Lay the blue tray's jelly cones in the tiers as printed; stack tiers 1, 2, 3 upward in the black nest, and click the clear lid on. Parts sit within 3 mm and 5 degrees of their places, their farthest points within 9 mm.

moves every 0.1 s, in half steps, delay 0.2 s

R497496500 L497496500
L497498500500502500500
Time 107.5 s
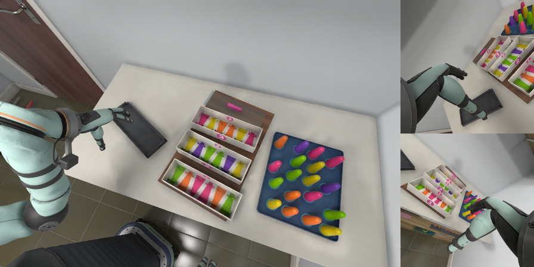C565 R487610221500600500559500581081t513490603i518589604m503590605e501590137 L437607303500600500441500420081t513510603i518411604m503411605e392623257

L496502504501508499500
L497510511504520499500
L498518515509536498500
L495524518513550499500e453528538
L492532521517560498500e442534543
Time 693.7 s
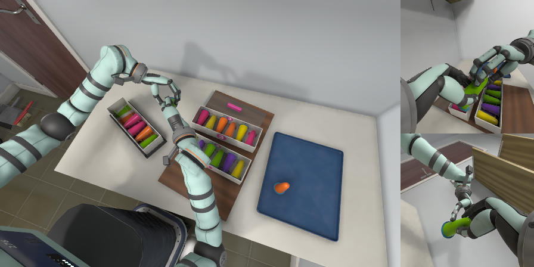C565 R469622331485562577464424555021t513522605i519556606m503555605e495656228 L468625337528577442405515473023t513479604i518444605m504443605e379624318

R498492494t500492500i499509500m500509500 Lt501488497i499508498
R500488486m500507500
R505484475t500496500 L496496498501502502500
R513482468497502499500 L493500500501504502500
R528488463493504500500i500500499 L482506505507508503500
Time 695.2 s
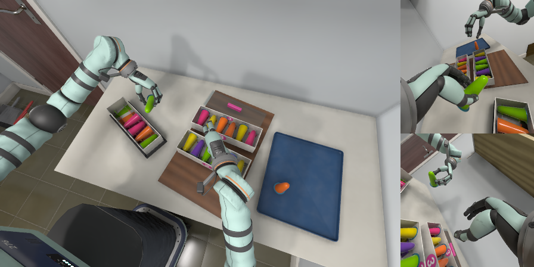C565 R503633307494583556478445580039t513514605i518565605m503565605e513648203 L443638348492593465401497516023t513479604i517445606m504443605e373618323

R570530465478512500500e519476471 L444524520520526513500
R570530465478512500500 L445526519520526513500
R570530465481512500500 L446526520520526513500
R570530465481512500500 L446526520520526513500
R571530466479512501500 L444526520520526513500
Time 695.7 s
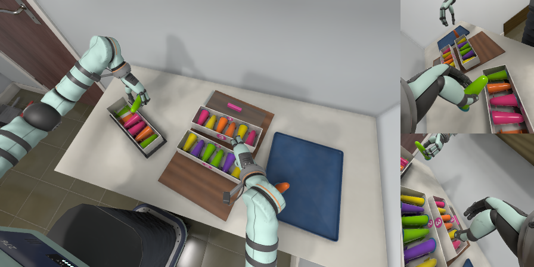C565 R523642297498592539489461591039t513514605i518565605m503565605e518641194 L428646355474596488409480537023t513479604i517445606m504443605e368619324

R571530466479512501500e512480492 L444526520520526513500
R570530465478512500500e511484498 L444526520519526514500
R570530465478512500500 L444526520519526514500
R571530466479512501500 L445526519519526511500
R571530466481512500500 L445526519519526511500e477528491
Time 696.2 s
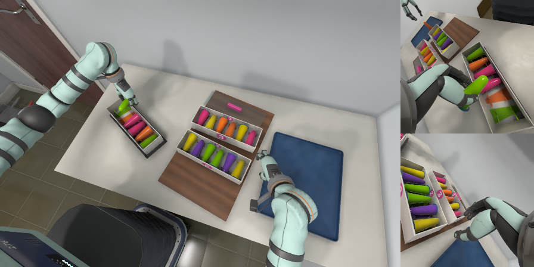C565 R544652287500598520499480598039t513514605i518565605m503565605e521636191 L413655362462592514425461553023t513479604i517445606m504443605e360622324

R568530466481512500500 L444528520520526513500
R560526468481510500500 L449524516519524511500
R552522474483510499500 L457518514515520509500
R536514482489508498500 L469512511510512508500
R520506487494504499500 L482508505506508506500
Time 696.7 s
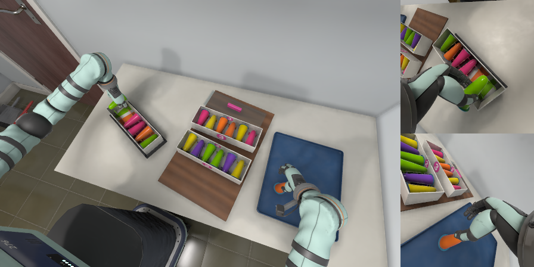C565 R562661278499600503510497599039t513514605i518565605m503565605e524631193 L399662368460583539443444560023t513479604i517445606m504443605e352629321

R508500495497502499500 L490502499
R502498499 L494498499
hold
hold
hold
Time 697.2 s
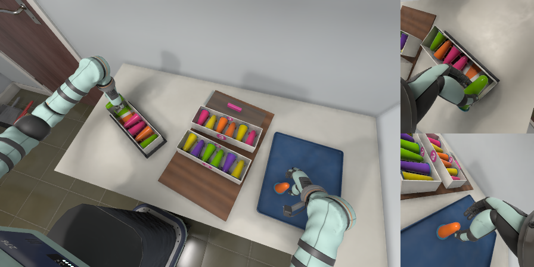C565 R565662277500600500512500599039t513514605i518565605m503565605e525630194 L397663369459581542446441561023t513479604i517445606m504443605e351631321

R497504499t500506500i500496501m500495500 L497504499502502499500
R497516499 L496514498503502498500
R499528498t500506500i500495500m500495500 L496532498502502496500
R499536498t500503499i500498499m500499499 L496548498502504496500
R497532499t500507498i500495499m500497499 L498550497
R497522499t500501500i500498500m500499500 L498546497
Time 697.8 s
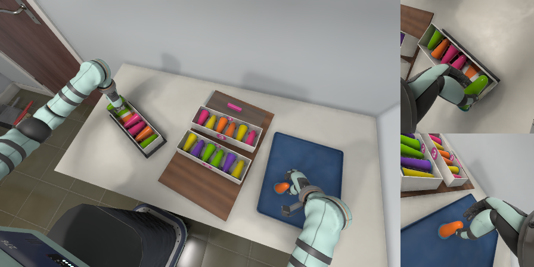C565 R566668277500600500512500599028t513519605i518560606m503560605e523633194 L397669369461581544446441561023t513479604i517445606m504443605e351635318

R497512499 L496534498
L496518498
R496498498 L498506497
L499502498
hold
